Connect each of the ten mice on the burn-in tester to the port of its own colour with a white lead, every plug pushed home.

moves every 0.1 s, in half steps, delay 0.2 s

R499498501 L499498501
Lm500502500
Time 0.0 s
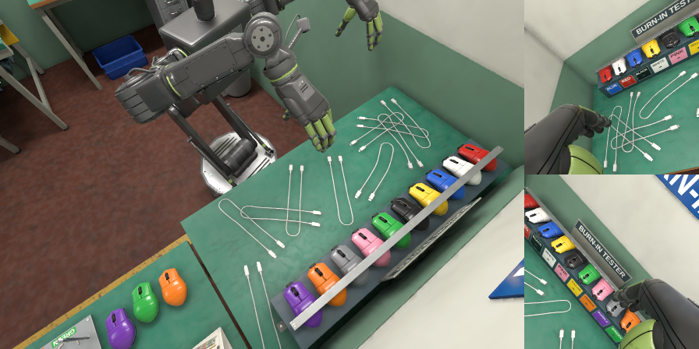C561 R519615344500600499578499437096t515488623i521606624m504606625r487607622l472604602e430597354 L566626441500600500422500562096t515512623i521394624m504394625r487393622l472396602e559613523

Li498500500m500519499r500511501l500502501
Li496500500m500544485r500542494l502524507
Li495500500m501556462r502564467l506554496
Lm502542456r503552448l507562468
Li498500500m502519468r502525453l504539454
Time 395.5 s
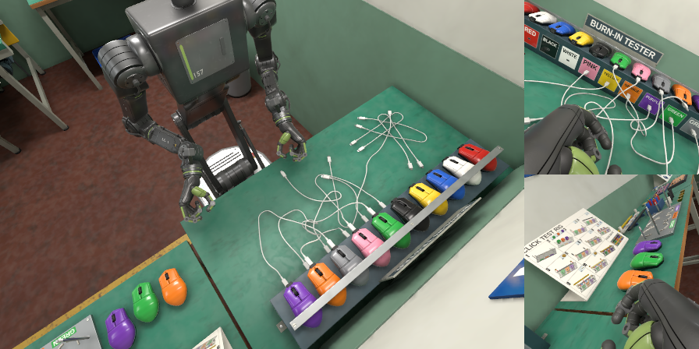C561 R447685316568534435431500428010t517529607i518565608m506543574r490540566l478539559e372681410 L513687366471547416405500533010t517471606i517435608m506457574r490460566l479461559e494683489

hold
L503500500500502500500
L501500499503516497500
L501502496507532495500
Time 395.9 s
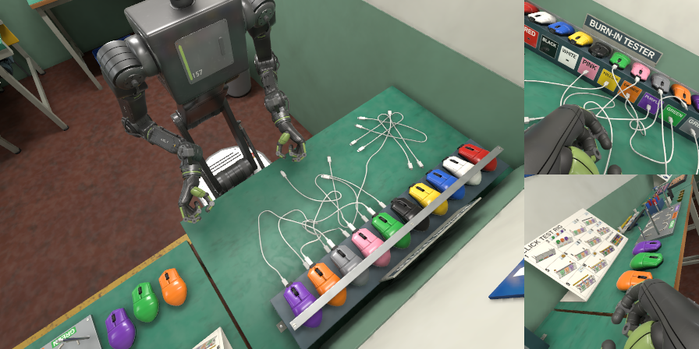C561 R446685316568534435431500428010t517529607i518565608m506543574r490540566l478539559e371681410 L513687366471547416406500533010t517471606i517435608m506457574r490460566l479461559e494683489

L504504493508548494500
L504504490512560492500
L505504491512562489500
L505504494511560491500
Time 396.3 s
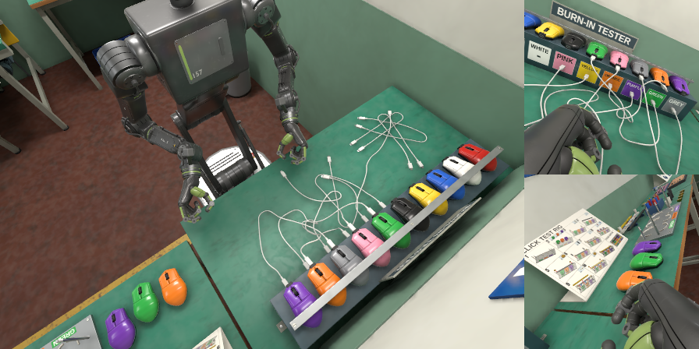C561 R446685316568534435431500428010t517529607i518565608m506543574r490540566l478539559e371681410 L512688365451552430418501558010t517471606i517435608m506457574r490460566l479461559e515678490

L505504494509554490500e615406453
L505502494507546490500e582420450
L503502494505544491500e566428447
L505504494505544488500e544448448
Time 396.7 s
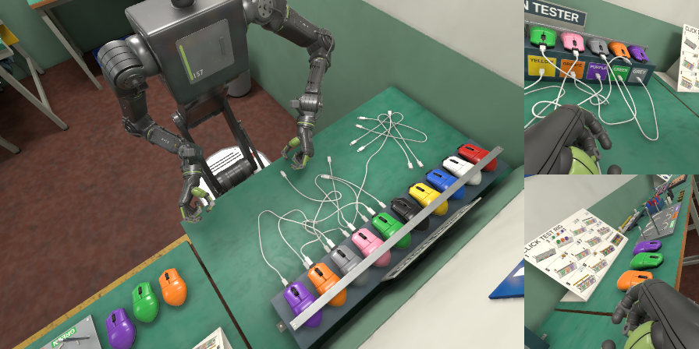C561 R447685316568534435431500428010t517529607i518565608m506543574r490540566l478539559e372681410 L512690365433561457446501584010t517471606i517435608m506457574r490460566l479461559e548658481

L502502491504544487500e519480452
L498502490502548489500e503506452
L497502492501556487500
L497502492499562486500
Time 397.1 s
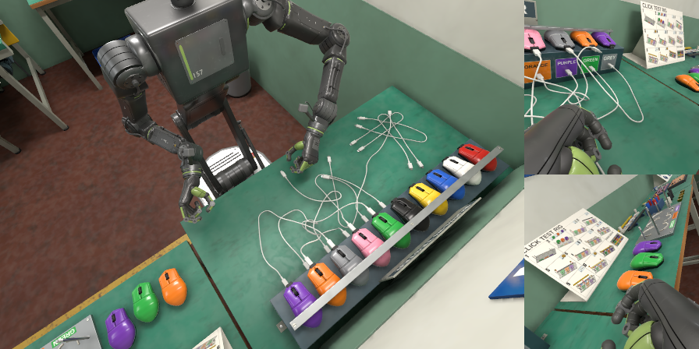C561 R447685316568534435431500428010t517529607i518565608m506543574r490540566l478539559e372681410 L513691365428568485481501598010t517471606i517435608m506457574r490460566l479461559e558647470

L495502490498566485500
L495504490496566483500
L495504490493566483500
L497504492492566485500
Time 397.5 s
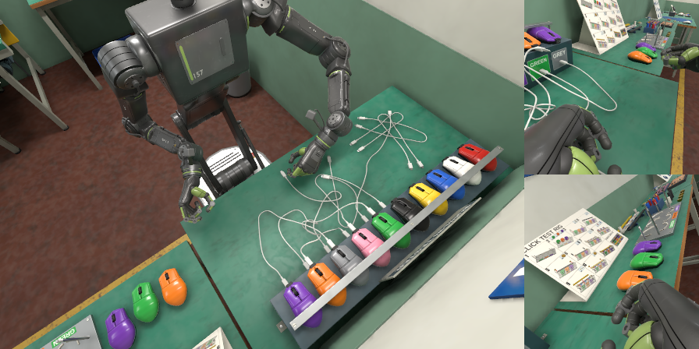C561 R447685316568534435431500428010t517529607i518565608m506543574r490540566l478539559e372681410 L513692364437576517528501596010t517471606i517435608m506457574r490460566l479461559e557650455

L495506493491566486500
L495510493491564486500
L496528496491554489500
L497546500494540492500
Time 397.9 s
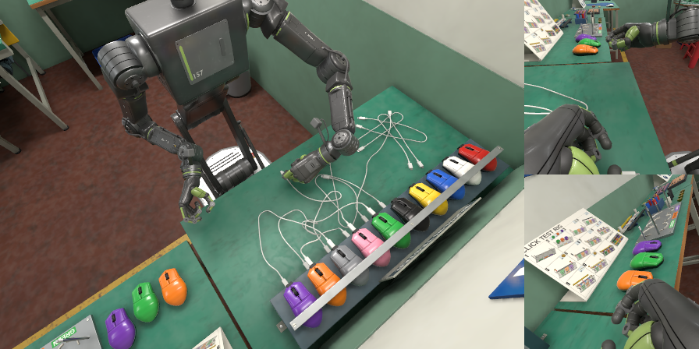C561 R447685316568534435431500428010t517529607i518565608m506543574r490540566l478539559e372681410 L513694363456582536566502575010t517471606i517435608m506457574r490460566l479461559e553649436

L499550501497522495500e477504469
L499540501
L500522503
hold
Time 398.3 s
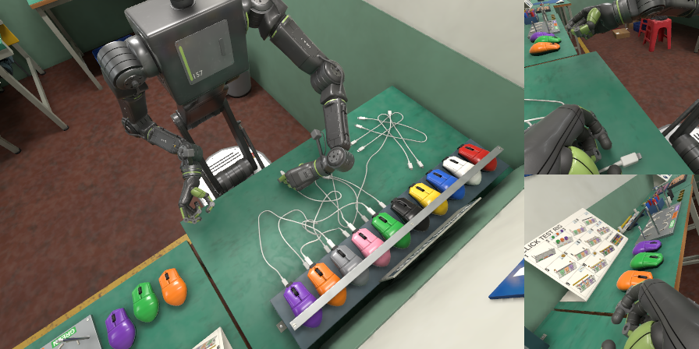C561 R447685316568534435431500428010t517529607i518565608m506543574r490540566l478539559e371681410 L514703362474586543586500551010t517471606i517435608m506457574r490460566l479461559e546649424

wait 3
L499498501
L497498503
hold
hold
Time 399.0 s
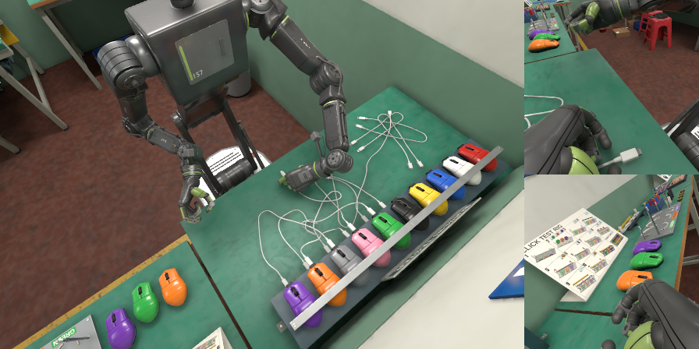C561 R447685316568534435431500428010t517529607i518565608m506543574r490540566l478539559e371681410 L514705362474586543586500551010t517471606i517435608m506457574r490460566l479461559e546650424

hold
hold
Le486522504
L499496501e473538506
L496498502e468538503
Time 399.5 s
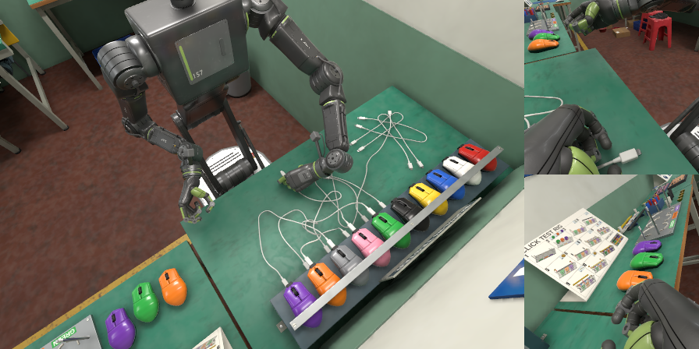C561 R447685316568534435431500428010t517529607i518565608m506543574r490540566l478539559e371681410 L514705362474586543586500551010t517471606i517435608m506457574r490460566l479461559e546650424

Le467534500
Le466532499
Le463530496
Le461528492
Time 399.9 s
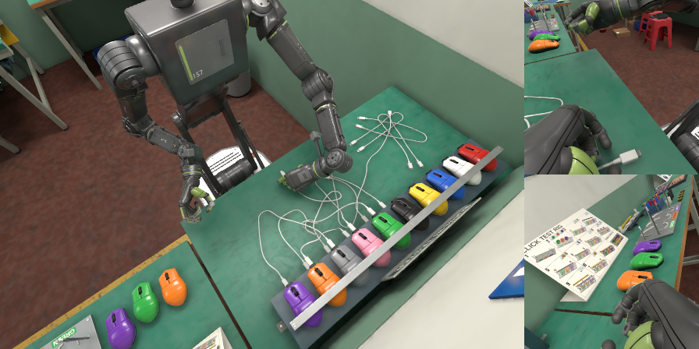C561 R447685316568534435431500428010t517529607i518565608m506543574r490540566l478539559e371681410 L513705362474587543586500552010t517471606i517435608m506457574r490460566l479461559e539658425

Le460526491
Le458524490
Le458520487
Le458516487
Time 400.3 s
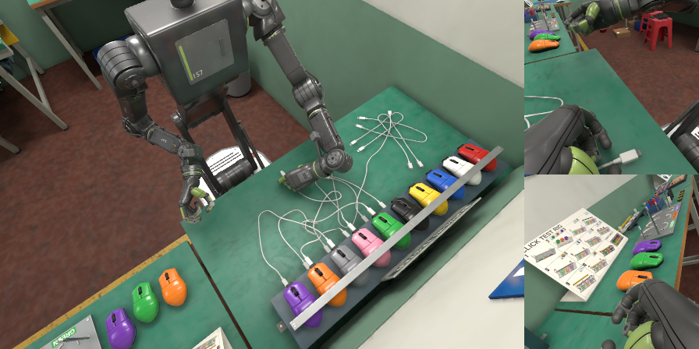C561 R447685316568534435431500428010t517529607i518565608m506543574r490540566l478539559e371681410 L513705362474587543586500552010t517471606i517435608m506457574r490460566l479461559e531665424

Le458514484
L497498503e461510484
Le477504490
hold
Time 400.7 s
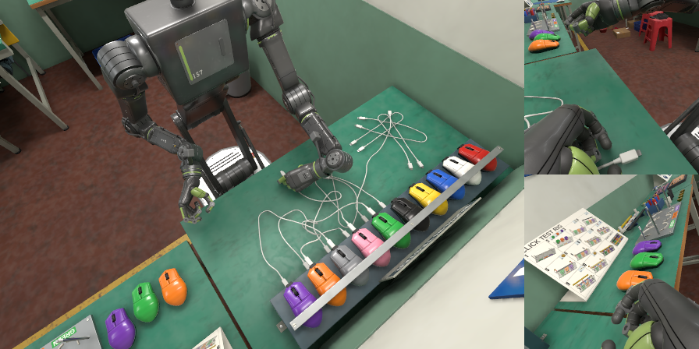C561 R447685316568534435431500428010t517529607i518565608m506543574r490540566l478539559e372681410 L513706362474587543585500552010t517471606i517435608m506457574r490460566l479461559e522668421

hold
L492508509t500502500i500498500
L487516515e505512521
L485520516e510512522
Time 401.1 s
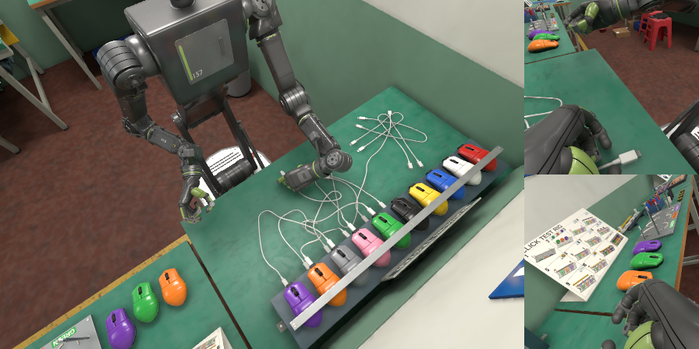C561 R447685316568534435431500428010t517529607i518565608m506543574r490540566l478539559e372681410 L513706362474587543586500552010t517471606i517435608m506457574r490460566l479461559e519669420

L489520512e508508515
L493520507e506504508
L499518504e507500504
Le504498501
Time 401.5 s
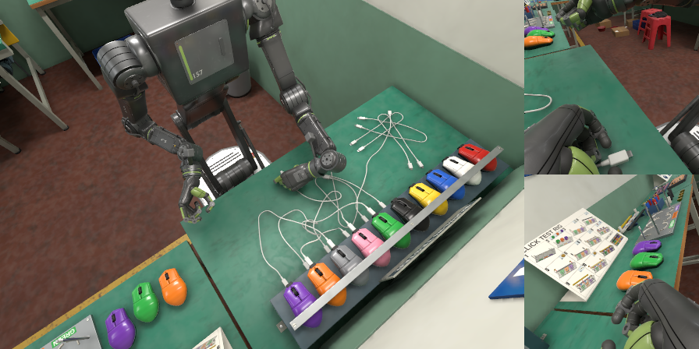C561 R447685316568534435431500428010t517529607i518565608m506543574r490540566l478539559e371681410 L510710365475587543586500551013t517472606i517433608m506457574r490460566l479461559e520671424

L500504503500500500500
Lt499495500i500505500
hold
hold
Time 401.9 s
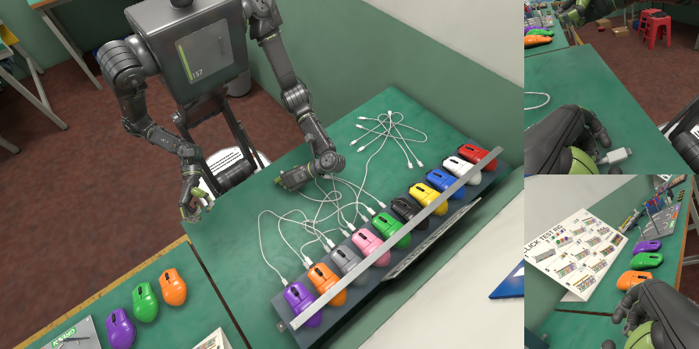C561 R447685316568534435431500428010t517529607i518565608m506543574r490540566l478539559e372681410 L510712365474587543586500551013t518473606i518433607m506457574r490460566l479461559e521671424

Li500504500
Li500504500
Lt499502501i500504501
Lt499504501i500504501
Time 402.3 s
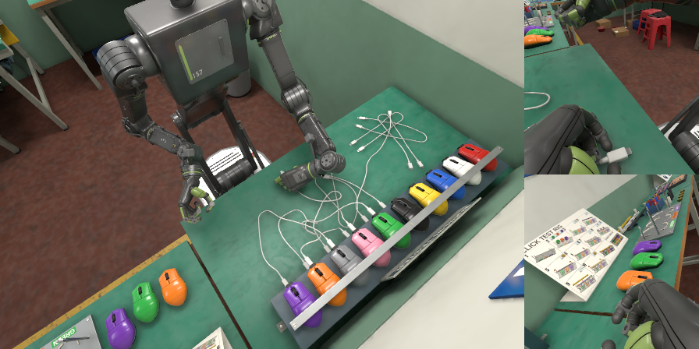C561 R447685316568534435431500428010t517529607i518565608m506543574r490540566l478539559e371681410 L510712365474587543586500551006t518468606i518439607m506457574r490460566l479461559e521671424

Li500504501
Lt499503500i500505500
Li500505500
Li500505500
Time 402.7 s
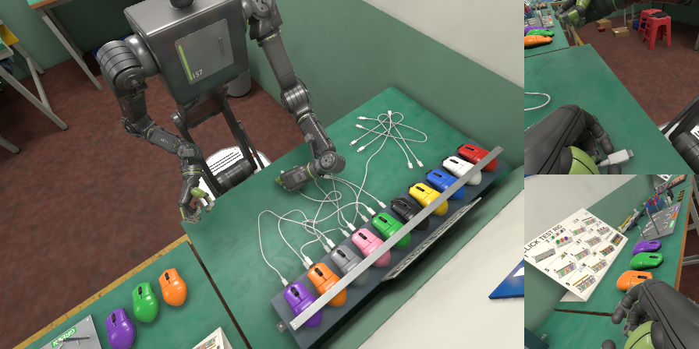C561 R446685316568534435431500428010t517529607i518565608m506543574r490540566l478539559e371681410 L510712365474587543586500551006t518470606i518443608m506457574r490460566l479461559e521671424

L502504504t500498500i501502499
Lt500492497i501505496m500500497r500500497l500500498
Lt501486495i502509493l501500497
Lt500487494i502511492m500500497r500500497
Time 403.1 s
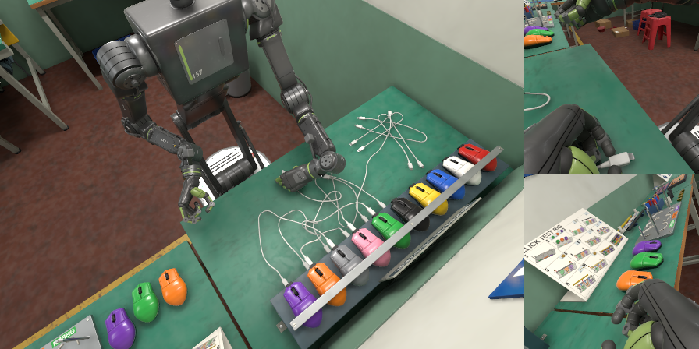C561 R446685316568534435431500428010t517529607i518565608m506543574r490540566l478539559e371681410 L510712365474587543586500551005t518471606i519446608m506457574r490460566l479461559e521671424

Li502513492m500500497r500500497l501499497
Lm500500497r500500497
Lm500500497r500500497l500500498
Lm500500497r500500497l500500498
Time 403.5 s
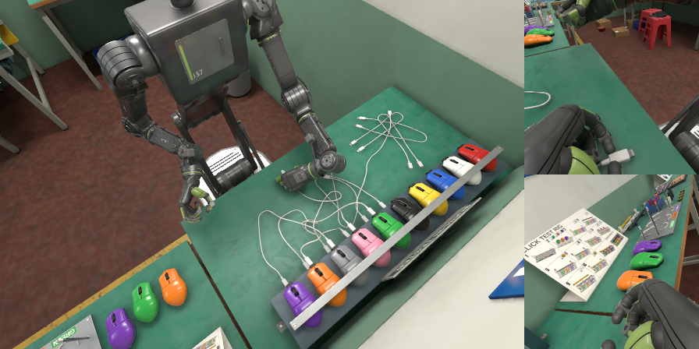C561 R447685316568534435431500428010t517529607i518565608m506543574r490540566l478539559e372681410 L511712365474587543586500551002t519467606i520444608m506456570r490460562l479460556e521671424

L497496503
L497484503m500500497r500499497l500499498e513498506
L507468504500490500500t500492495i501512492m500500497l500499498e529498521
L526454507500472500500t500497497i500509495e543500542
L542454510500454500500t499499498i500507496m500499498r499499498l500499499e547502561
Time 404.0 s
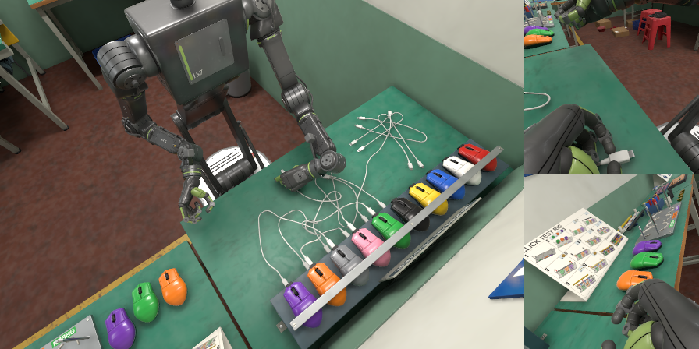C561 R447685316568534435431500428010t517529607i518565608m506543574r490540566l478539559e372681410 L510711365474586543586500551002t519467606i520444608m506456566r490460559l479460553e522671425

L552466514499444501500t499498497i501508495l500499499e535510575
L556474515500438503500t499496496i502509494r499499499
L558478517501436501500t500497498i502508496m500499499r500498499
L556478515500436500500t499498498i501507496
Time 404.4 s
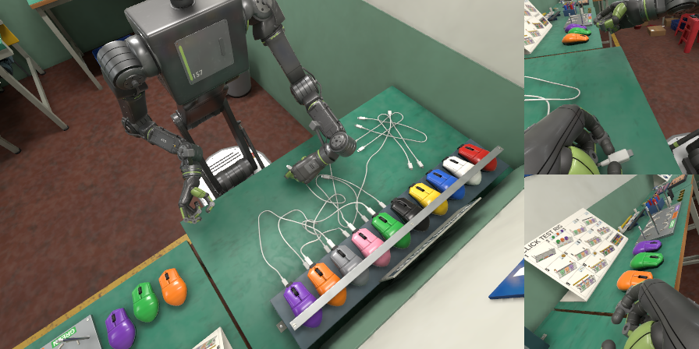C561 R447685316568534435431500428010t517529607i518565608m506543574r490540566l478539559e371681410 L518702366463587533566500575003t519467606i518444608m506456563r490459556l478459551e531672437

L556478515500436500500i501507496
L556476515500436500500t499496497i501508495
L555478517500436500500t499498498i501507496
L553478515500436500500t500496497i502508495
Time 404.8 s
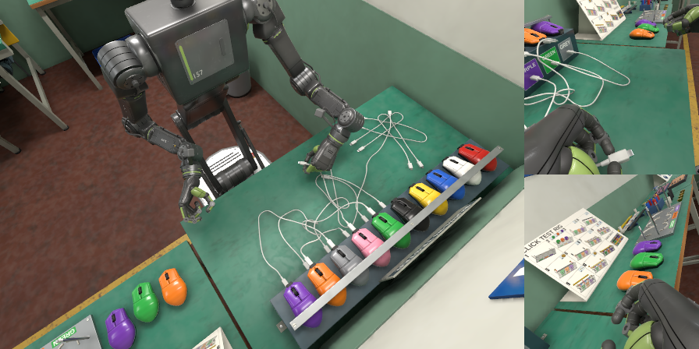C561 R447685316568534435431500428010t517529607i518565608m506543574r490540566l478539559e371681410 L530697369451586512523500597003t518467606i518444608m506455562r490457555l478458551e531675452

L552478514500436500500t500497497e471514538
L552478514500436500500t500496497i502509495e469516529
L552478514501436501500t500494496i502510494e469514523
L552478514501438501500t500493496i502512493e470514513
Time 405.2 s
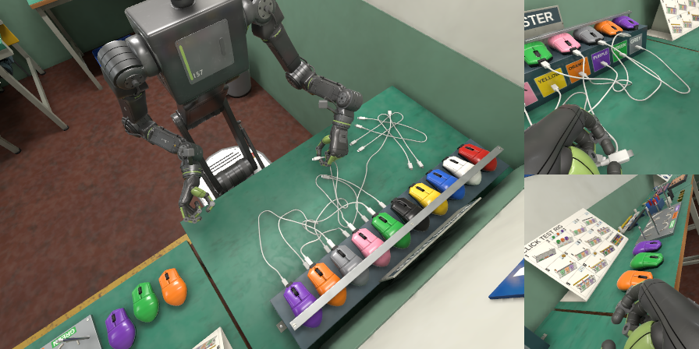C561 R447685316568534435431500428010t517529607i518565608m506543574r490540566l478539559e371681410 L542693371451586487475501597003t519467606i519444608m506455562r490457555l478458551e527678464

L552478514500436500500t500492495i501513492
L550480513500436500500t500491494i501514491
L550478513501436499500
L552478511501436499500
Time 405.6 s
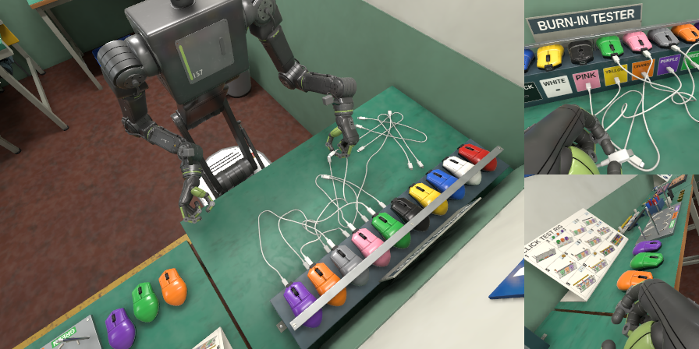C561 R447685316568534435431500428010t517529607i518565608m506543574r490540566l478539559e371681410 L553689373460586467437500577003t519467606i519443608m506455562r490457555l478458551e520682467

L550478510500438500500
L550478510500438500500e495502469
L552478511501436499500e508496470
L552478511501436499500e518492468
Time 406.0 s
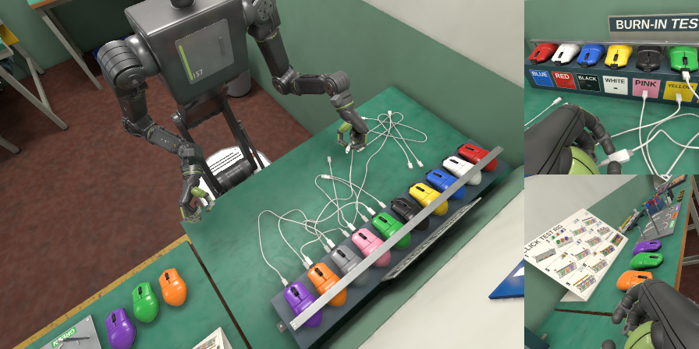C561 R447685316568534435431500428010t517529607i518565608m506543574r490540566l478539559e372681410 L565684376480585452408500538003t519467607i519443608m506455562r490457555l478458551e513684461

L550478510500436500500e519490458
L552478511501436499500e529484456
L553478510501436499500e528482447
L553476510500436497500e534476444
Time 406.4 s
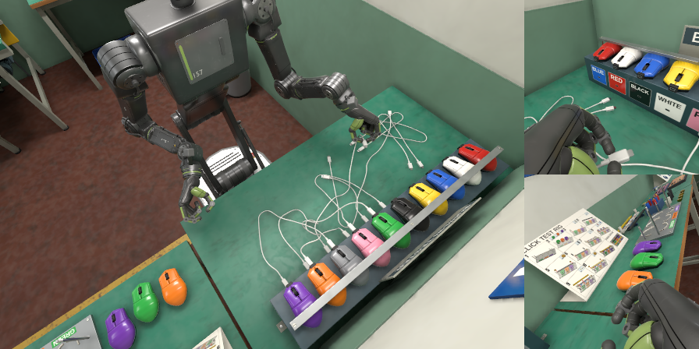C561 R447685316568534435431500428010t517529607i518565608m506543574r490540566l478539559e372681410 L578680378505585448400500491003t519467607i519443608m506455562r490457555l478458551e516683454

L550478510499436499500e539468444
L547478510501442499500e531468444
L537482506501454499500t499492494i502513491e520472448
L521488503500470500500t499496497i501510494
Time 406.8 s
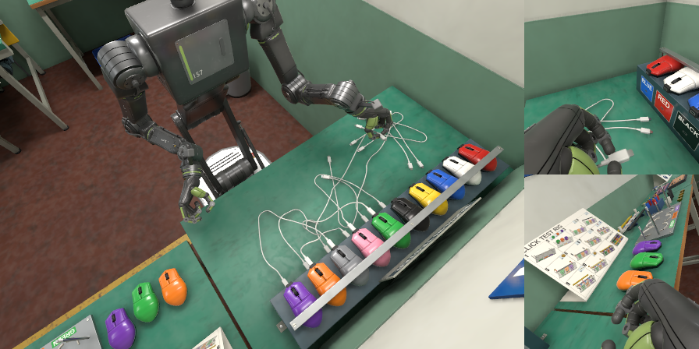C561 R447685316568534435431500428010t517529607i518565608m506543574r490540566l478539559e372681410 L592674381532585458420500440003t519467607i519443608m506455562r490457555l478458551e524677442

Lt499499498i501507496
L500496503
Li502507495
Lt499498498
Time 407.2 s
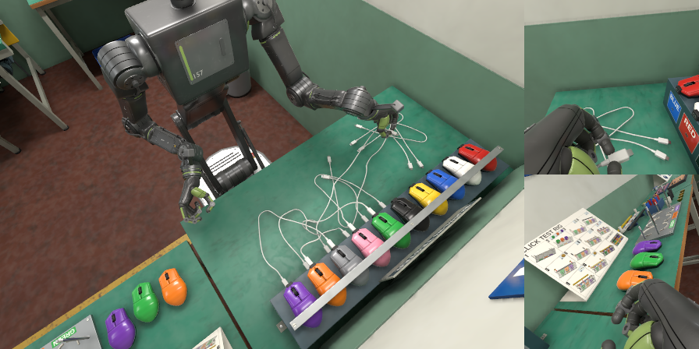C561 R447685316568534435431500428010t517529607i518565608m506543574r490540566l478539559e372681410 L598672382541585467437500422003t519467607i518444608m506455562r490457555l478458551e527673434

hold
B500498499
B501491497
L497498500 B502482493
